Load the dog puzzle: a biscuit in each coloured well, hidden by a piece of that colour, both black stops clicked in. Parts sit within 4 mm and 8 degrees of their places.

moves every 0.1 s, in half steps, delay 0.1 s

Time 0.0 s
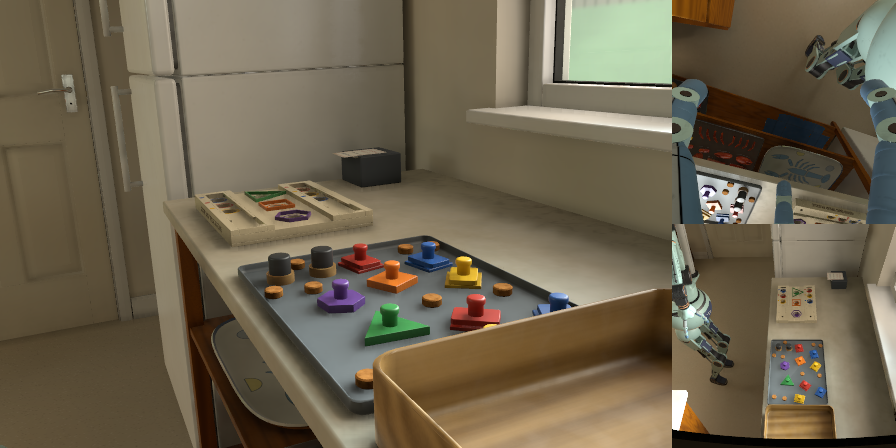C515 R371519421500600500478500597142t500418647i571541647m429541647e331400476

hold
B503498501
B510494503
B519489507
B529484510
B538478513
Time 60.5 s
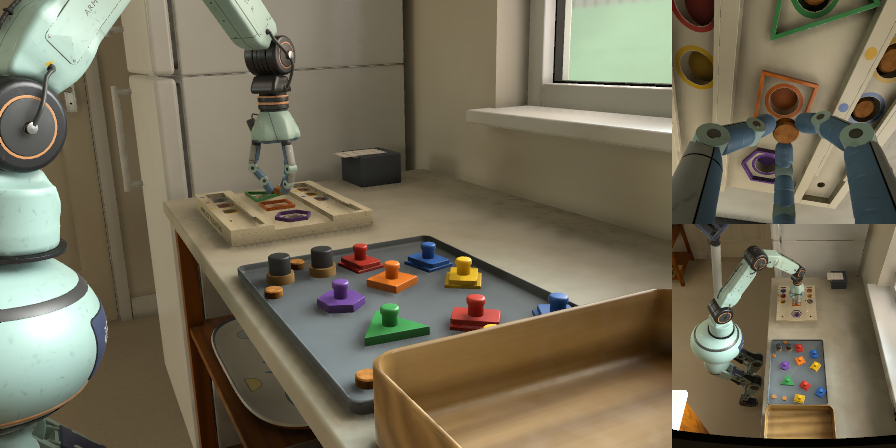C515 R469565567500600500599500510022t500483647i518510646m483510647e436449507

R495528506500502500500
R498514499
hold
R500500500
Ri499499500
Rt500501500m501500500
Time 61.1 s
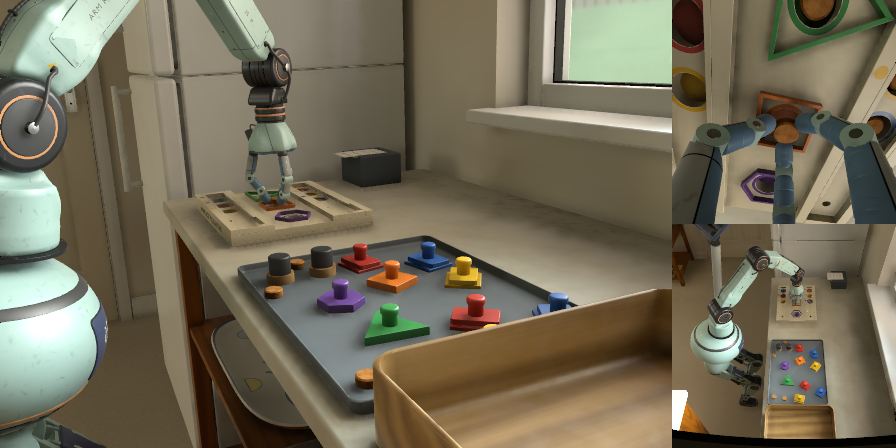C515 R469569568500600500600500509022t500483647i518510646m483510647e436451509

Rt500501500
Rt500499500i501501500m499500500
Rt500496500i503502500m497501500
Rt500494500i505503500m495503500
Rt500492500i505503500m494503500
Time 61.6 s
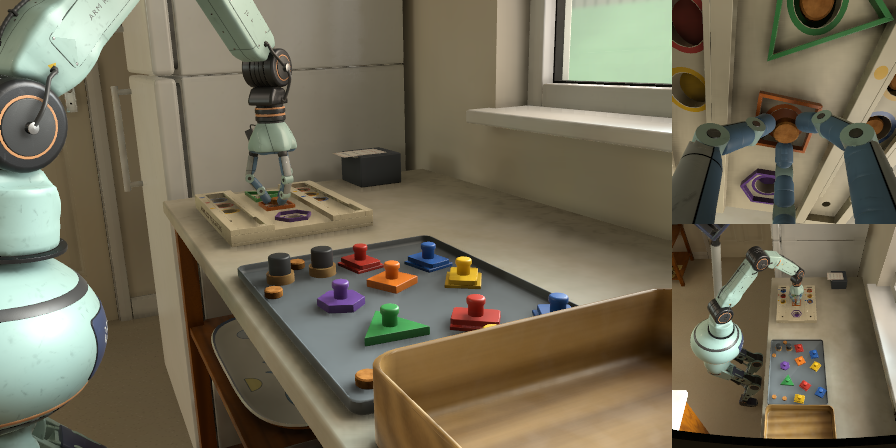C515 R469569568500600500600500509026t500480647i519511647m481511647e436451509

Ri503502500m496502500
hold
hold
hold
R505500498502500490500
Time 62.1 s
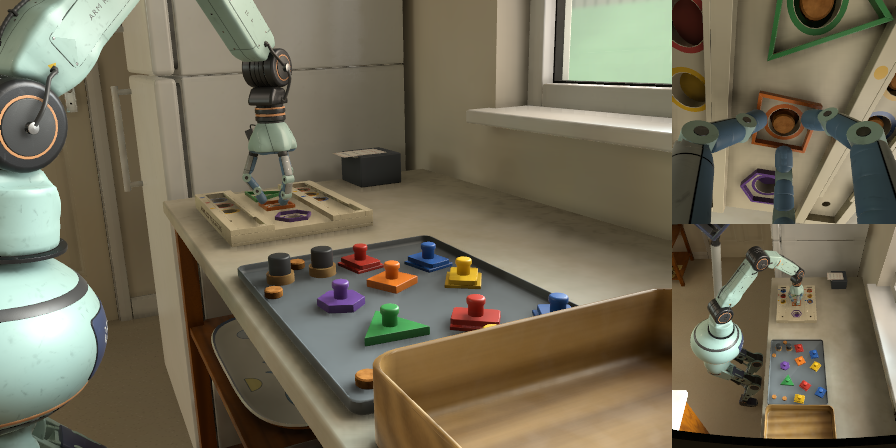C515 R469569568500600500600500509037t500474647i523514647m477513647e436451509

R510498498503500479500
R513498499502500470500
R518496499501500463500
R518494499503500460500
R515496500504500462500
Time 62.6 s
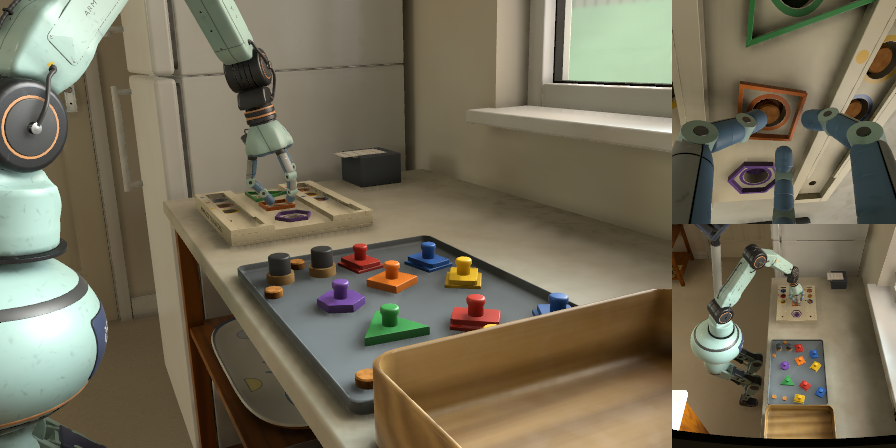C515 R474568567527596502596472509037t500473647i523514647m477513647e432447508

R511502500502498470500
R509508500501500478500
R503510499501500487500
R494510499
R491506505t500499500
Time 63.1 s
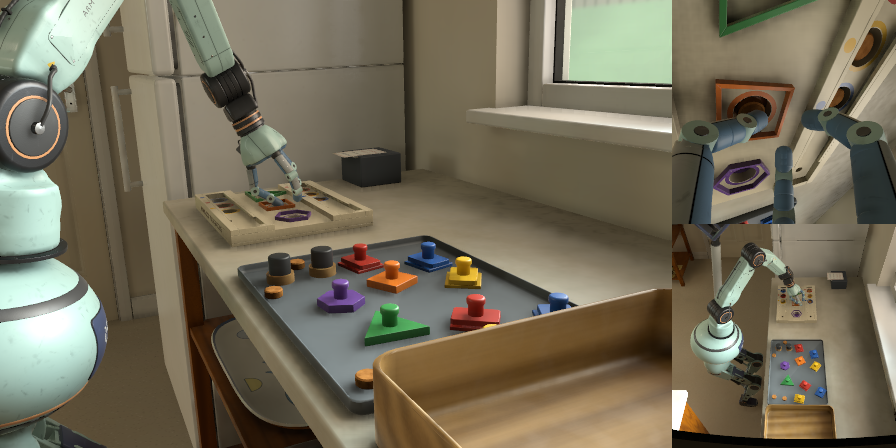C515 R475569567543590504590457509036t500475646i523514647m477513647e429448510

R493504510
R500498509t500496501
R507492503
R509488500t500496501
R504484500t500499501
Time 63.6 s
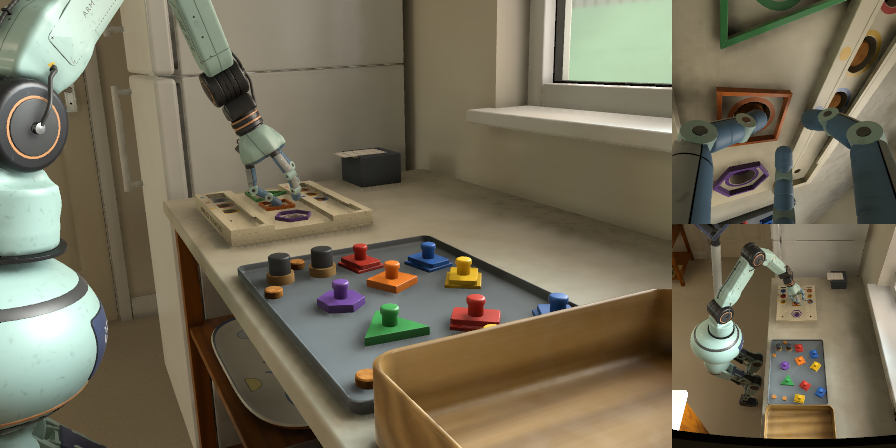C515 R475568569543590504590457509038t500473647i523514647m477513647e429448510

R500482500t500501500
R497482501
hold
R500496500
hold
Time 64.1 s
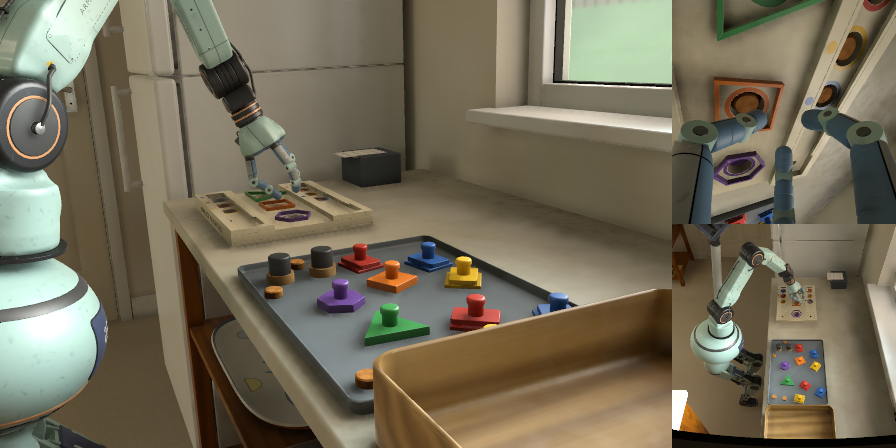C515 R475565569543590504590457509037t500473647i523514647m477513647e428446509

hold
R503490499500500504500
R502478496500502511500t500501499i498499499m502499499
R502468477500504515500
R503464453503508519500t500501500i499499500m501500500
R504474423503514517500i499499500m501500500
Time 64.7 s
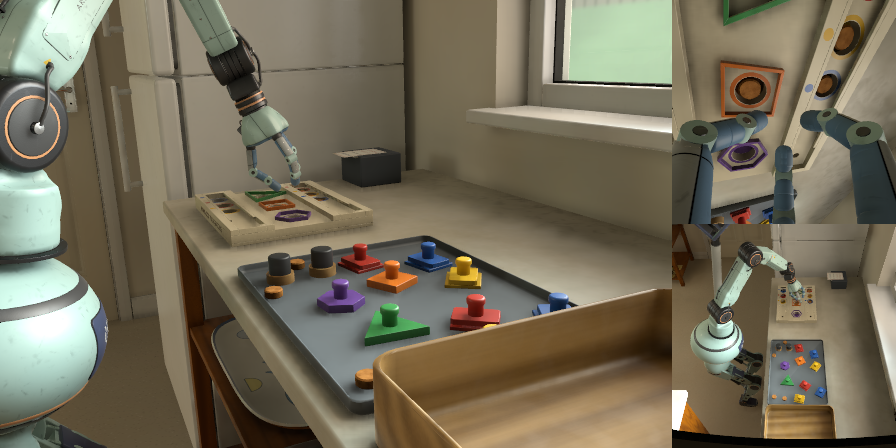C515 R475559564534594504594466506035t500474646i522513646m478512646e428442502

R504488399504520515500
R504498390505522513500t500501500
R504500388503522512500
R504500390503522512500
R504500388503522512500
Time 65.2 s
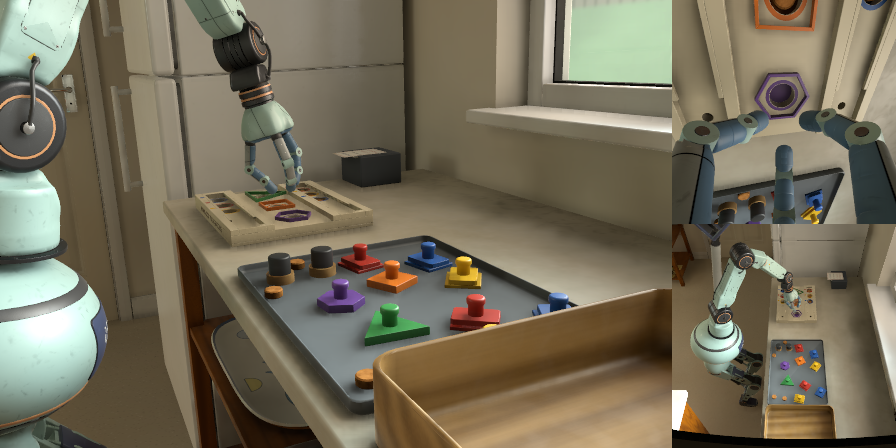C515 R477557535522597503597478486033t500475646i521512646m478513646e427433485

R504500388502522510500
R504502388502522510500
R504502388500522511500
R504500388500522511500
R504500388500522511500
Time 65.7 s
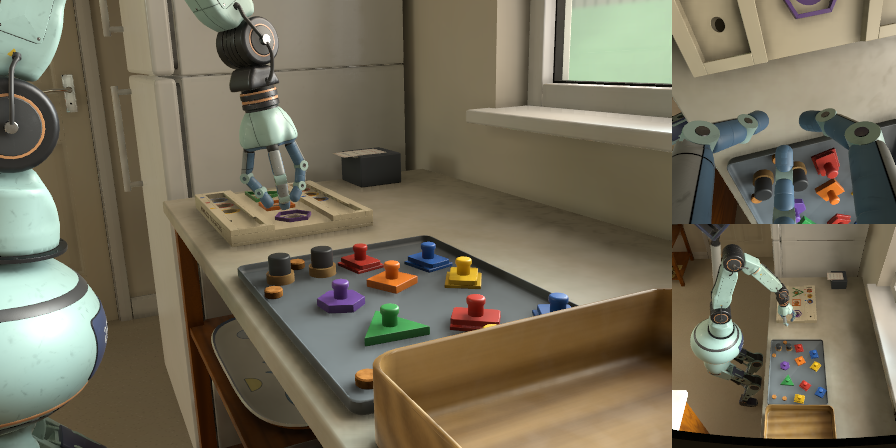C515 R478557504513599502593489466033t500475646i521512646m478513646e423429472

R504500388500522511500
R505500386500522511500
R507502387500522511500
R505506391498522510500
R505512392496522509500
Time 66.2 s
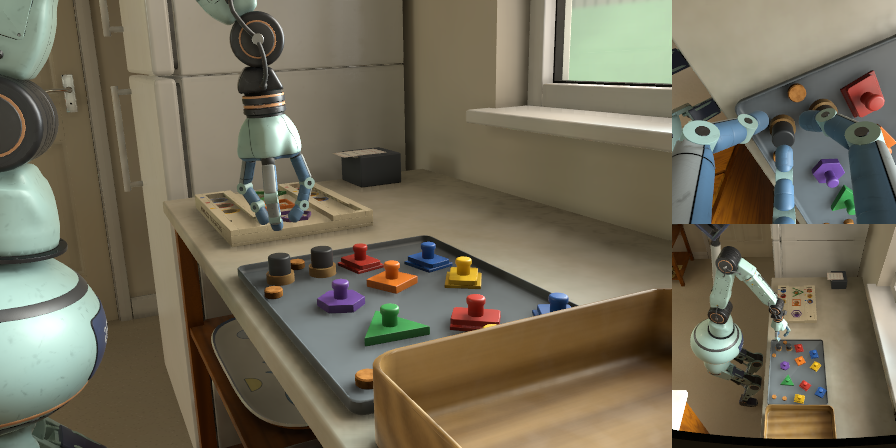C515 R479558473504600502585498447033t500475646i521512646m478513646e422428466

R503520401497520507500
R504524418498516504500
R503522444497510501500
R501514468497506501500
R500508485
